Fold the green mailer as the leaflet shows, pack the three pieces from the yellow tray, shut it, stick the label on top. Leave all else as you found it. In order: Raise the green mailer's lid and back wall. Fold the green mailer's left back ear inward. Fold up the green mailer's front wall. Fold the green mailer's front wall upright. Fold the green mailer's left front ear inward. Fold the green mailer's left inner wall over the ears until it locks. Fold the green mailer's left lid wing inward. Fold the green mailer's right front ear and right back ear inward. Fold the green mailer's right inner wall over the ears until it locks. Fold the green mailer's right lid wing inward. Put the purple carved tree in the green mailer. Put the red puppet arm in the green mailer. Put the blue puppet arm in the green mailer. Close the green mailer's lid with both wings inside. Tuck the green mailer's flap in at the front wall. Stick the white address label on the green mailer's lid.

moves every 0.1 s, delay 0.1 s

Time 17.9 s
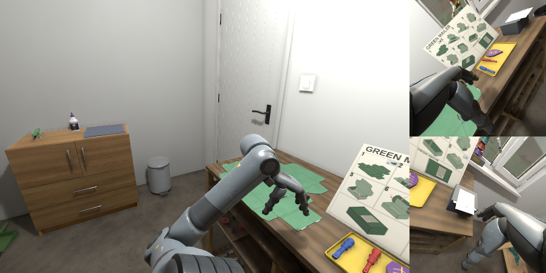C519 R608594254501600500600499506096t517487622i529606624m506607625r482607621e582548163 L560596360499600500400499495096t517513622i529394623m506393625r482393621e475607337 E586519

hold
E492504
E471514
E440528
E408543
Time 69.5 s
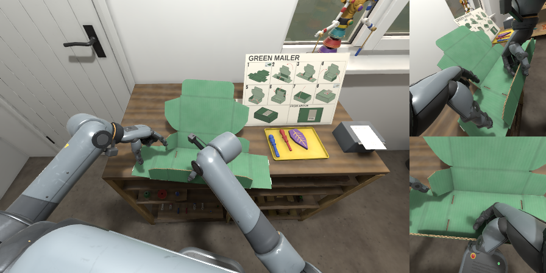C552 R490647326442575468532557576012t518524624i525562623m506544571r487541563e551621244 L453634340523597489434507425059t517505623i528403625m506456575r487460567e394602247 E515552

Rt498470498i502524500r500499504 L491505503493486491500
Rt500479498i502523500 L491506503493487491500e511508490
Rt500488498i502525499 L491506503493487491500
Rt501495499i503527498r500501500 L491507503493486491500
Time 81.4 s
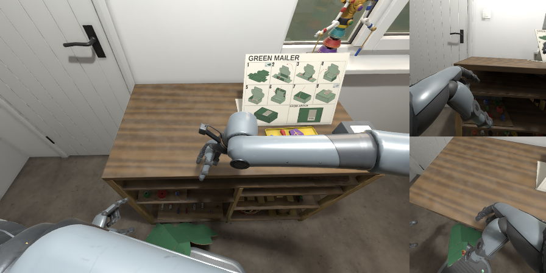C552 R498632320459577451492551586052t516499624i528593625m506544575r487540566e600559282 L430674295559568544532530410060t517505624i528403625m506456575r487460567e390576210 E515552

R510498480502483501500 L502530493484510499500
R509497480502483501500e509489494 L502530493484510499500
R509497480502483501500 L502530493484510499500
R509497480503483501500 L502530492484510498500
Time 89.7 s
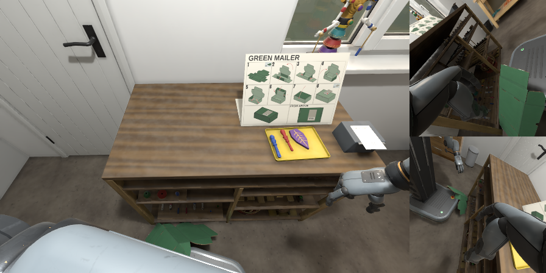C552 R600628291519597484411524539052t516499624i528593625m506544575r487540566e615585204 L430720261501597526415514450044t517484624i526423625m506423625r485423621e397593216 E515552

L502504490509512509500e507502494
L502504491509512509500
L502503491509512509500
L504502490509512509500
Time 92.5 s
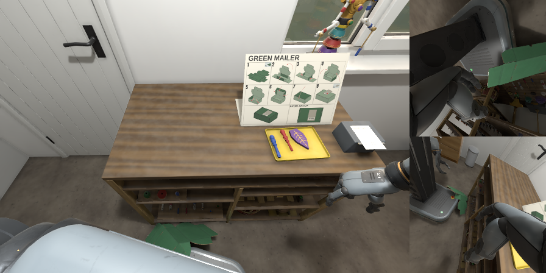C552 R600628291519597484411524539052t516499624i528593625m506544575r487540566e615585204 L448718236523530593438431538044t517484624i526423625m506423625r485423621e426597198 E515552

hold
R500502500 L501502500
R500507500e500507500 L500506500e498506500
R500512500e500514500 L500512500e497511499
R500517500e500519500 L500517500e499517498
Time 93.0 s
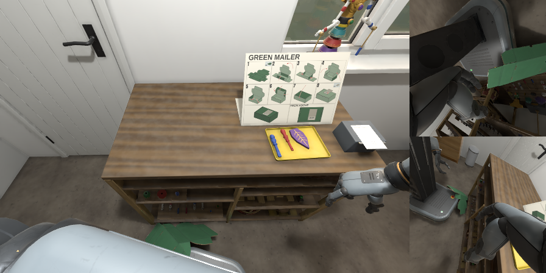C552 R600628291519597484411524539052t516499624i528593625m506544575r487540566e614585204 L448718236523530593437432538044t517484624i526423625m506423625r485423621e426597198 E515552

R500521500e500520500 L500521500e501521500
R500526500e499522500 L500526500e501525504
R500525500e499522500 L500525500e501525504
R500521500e500520500 L500521500e501521501
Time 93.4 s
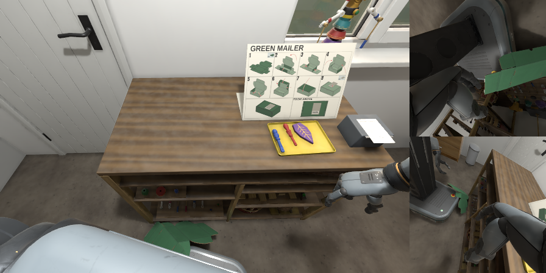C552 R600629291519597484411524539052t516499624i528593625m506544575r487540566e614586204 L448720236523530593437432538044t517484624i526423625m506423625r485423621e426598199 E515552

R500520500e500519500 L500520500e500520500
R500518500e500519500 L500519500e499519499
R500519500e500520500 L500519500e500519499
R500520500e500520500 L500520500e500520500
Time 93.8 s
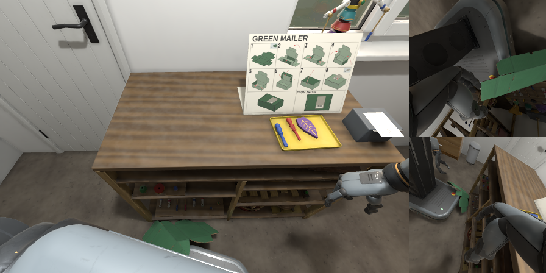C552 R600629291519597484411524539052t516499624i528593625m506544575r487540566e614586204 L448720236523530593437432538044t517484624i526423625m506423625r485423621e427598199 E515552

R500520500e500520500 L500520500e500519499
R500520500e500521500 L500521500e500521500
R499521500e500521500 L500521500e500521500
R499520500e500521500 L500520501e500520500
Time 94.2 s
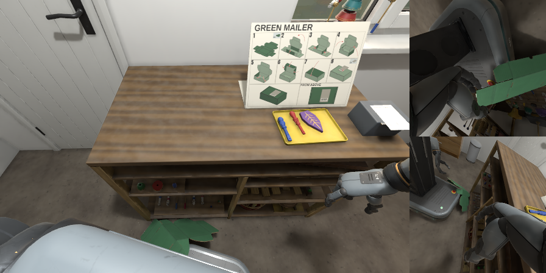C552 R600629291519597484411524539052t516499624i528593625m506544575r487540566e614586204 L448720236523530593437432537044t517484624i526423625m506423625r485423621e427598199 E515552

R500519500e500520500 L500519500e500519499
R500519500e500520500 L500519500e500519499
R500520500e500520500 L500520500e500520500
R500520500e500520500 L500521500e500520500
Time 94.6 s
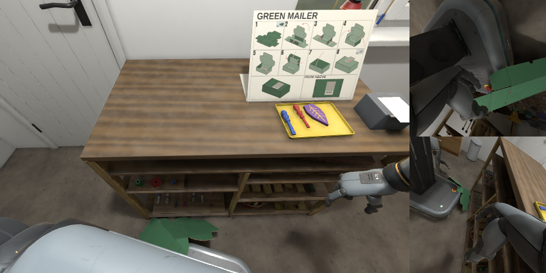C552 R600629291519597484411524539052t516499624i528593625m506544575r487540566e614586204 L448720236523530593437432538044t517484624i526423625m506423625r485423621e427598199 E515552

R500519500e500520500 L500519500e499519499
R500516500e501519501 L500515500e498515496
R500510500e501514501 L500510500e498509495
hold
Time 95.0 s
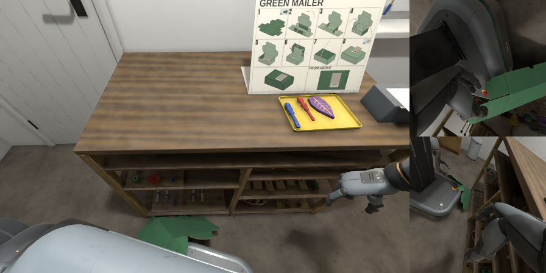C552 R600628291519597484411524539052t516499624i528593625m506544575r487540566e615585204 L448718236523530593437432538044t517484624i526423625m506423625r485423621e426597198 E515552

hold
hold
hold
hold
L508496505t500498500i500502500m500503500r500503500
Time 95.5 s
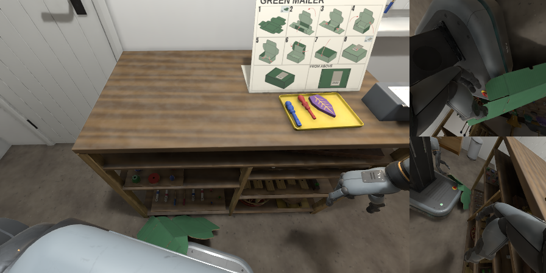C552 R600627291519597484411524539052t516499624i528593625m506544575r487540566e615585204 L448718236523530593437432538044t517484624i526423625m506423625r485423621e426597198 E515552

L516491510499501501500t500492500i499508500m500508500r501508500e495491494
L517492514t500498500i500502500m500502500r501506500e494493496
L514497516t501489498i500506499m500503499r500505500
L510502518t500499500i500502500m500503500
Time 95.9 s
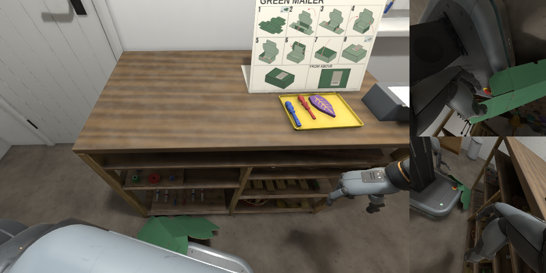C552 R600628291519597484411524539052t516499624i528593625m506544575r487540566e615585204 L454715241523531592438431539035t517479624i526428625m506427625r485429621e425594196 E515552

L507504518t500497500i500504500m500505500r500504500
L505506518t499498500i500503500m500505500
L504506517t499497500i500503500
L502503510t501487497i499507498m500504498
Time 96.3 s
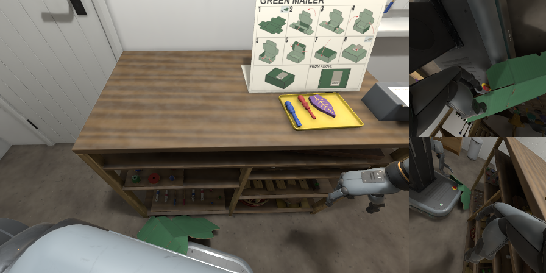C552 R600628291519597484411524539052t516499624i528593625m506544575r487540566e615585204 L457717248523531592438431539025t517474623i525432624m506433624r486433621e425597199 E515552

Lt500500501i500501500m500501500
Lt501495499i500503500m500502500
Lt501485495i499509498m500505499
L500501500t500500501i500500501m500501501r500504500
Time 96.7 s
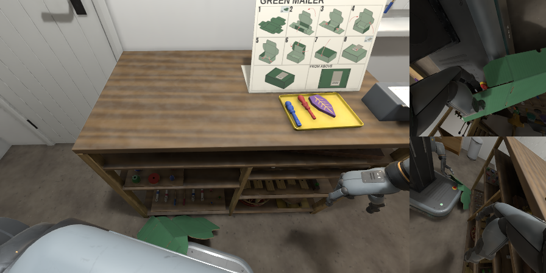C552 R600628291519597484411524539052t516499624i528593625m506544575r487540566e615585204 L458718250523531592438431539016t517468622i525437624m506436624r486434621e425598199 E515552

Lt499503502i500501501m500503501r501506500
Lt499510503i500500502m500503501r501506500
Li500504500m500505500r501506500
Li499505500m500505500r501506500
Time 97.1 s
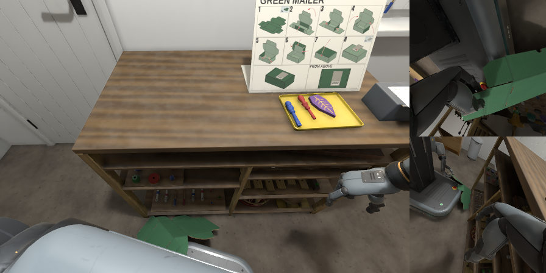C552 R600628291519597484411524539052t516499624i528593625m506544575r487540566e615585204 L458718250523531592438431539013t517469624i525440625m506440625r486440621e425598199 E515552

Li499506500m500505500r501506499
Li499505500m500505500r501506499
Lt500498500i500504500m500503500
Lt501490498i500504498m500502499r500502500
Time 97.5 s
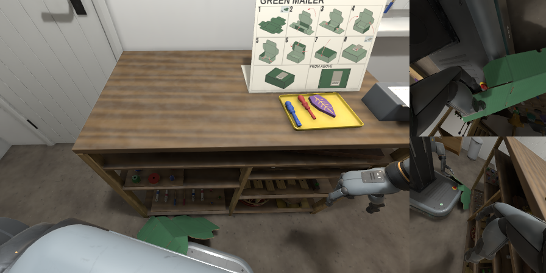C552 R600628291519597484411524539052t516499624i528593625m506544575r487540566e615585204 L458718250523531592438431539009t516472624i524446625m506446625r487447621e425598199 E515552

Lt502481495i499508496m500504498
Lt503475491i499512494m500506497
Lt503477491i499513494m500506497r500504498
Li499514494m500506497
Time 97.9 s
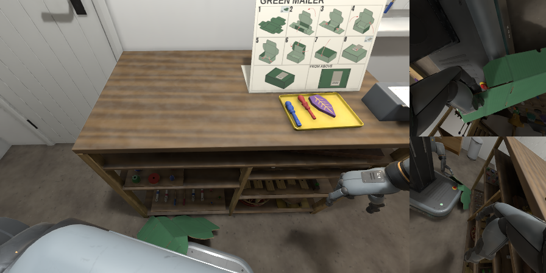C552 R600628291519597484411524539052t516499624i528593625m506544575r487540566e615585204 L458718250523531592438431539000t517463622i524449624m506448624r487448621e425598199 E515552

hold
Lm500506497
hold
hold
L498492498
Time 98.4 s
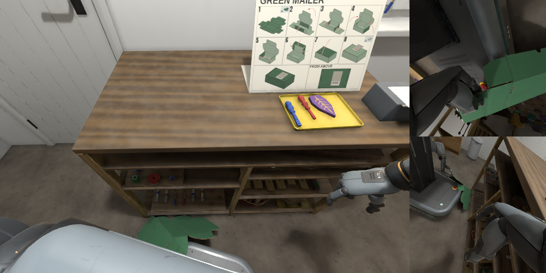C552 R600628291519597484411524539052t516499624i528593625m506544575r487540566e615585204 L458718250523531592438431539000t517463623i524449624m506449624r487449621e425598199 E515552

L496485496500501500500
L495483495
L495483496
L492483496
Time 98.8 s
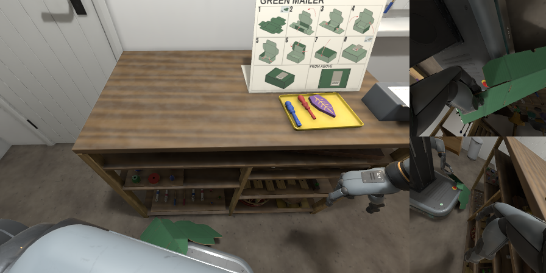C552 R600628291519597484411524539052t516499624i528593625m506544575r487540566e615585204 L456711248524531592439432540000t517463623i524449624m506449623r487450620e422592195 E515552

L488483496500500500500
L484483496
L481484496
L482485496
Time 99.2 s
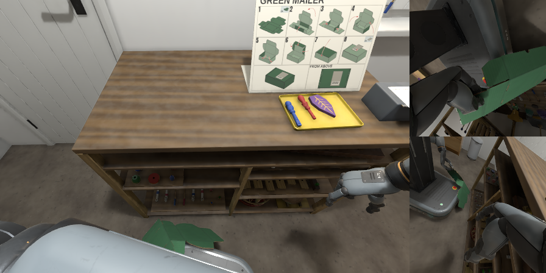C552 R600628291519597484411524539052t516499624i528593625m506544575r487540566e615585204 L449704247524532592439432540000t517463623i524449624m506449623r487450620e417584192 E515552

L486487497i499515493r500501500e485487500
L492493498
hold
hold
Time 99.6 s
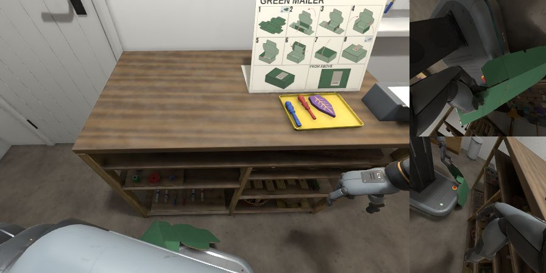C552 R600628291519597484411524539052t516499624i528593625m506544575r487540566e615585204 L445700246524532592439432540000t517463623i524449624m506449623r487450620e413581193 E515552

L500499500
R500497500 L500497500
R500492500e500493500 L500492500e499492500
R500486500e500486500 L500486500e499486501
R500482501e500481500 L500482500e500482501
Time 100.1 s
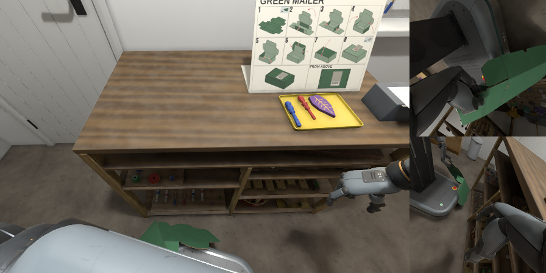C552 R600627291519597484411524539052t516499624i528593625m506544575r487540566e615584204 L445699246524531592439432540000t517463623i524449624m506449623r487450620e412579193 E515552

R500478500e500479500 L500478500e500478499
R500475500e501478500 L500475500e500475498
R500477500e500479500 L500477500e500478499
R500478500e500479500 L500478500e500479500
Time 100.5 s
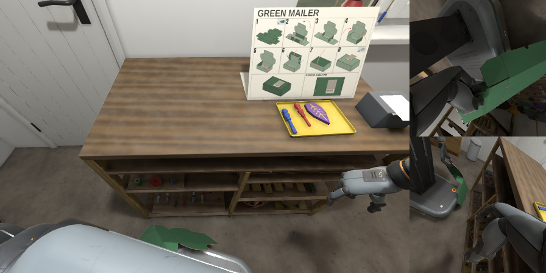C552 R600626291519597484411524539052t516499624i528593625m506544575r487540566e615584204 L445699246524532592439432540000t517463623i524449624m506449623r487450620e412578192 E515552

R500479500e500479500 L500479500e500479500
R500479500e500480500 L500479500e501480500
R500479500e500479500 L500479500e501479500
R500479500e500479500 L500479500e501480500
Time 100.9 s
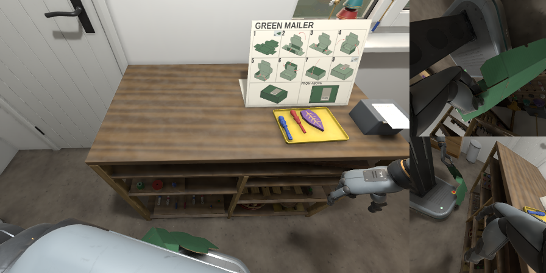C552 R600626291519597484411524539052t516499624i528593625m506544575r487540566e615584204 L445698246524532592439432540000t517463623i524449624m506449623r487450620e412578192 E515552

R500479500e500479500 L500479500e500479500
R500479500e500479500 L500479500e500479500
R500480500e500479500 L500479500e501480500
R500479500e500479500 L500479500e501479500
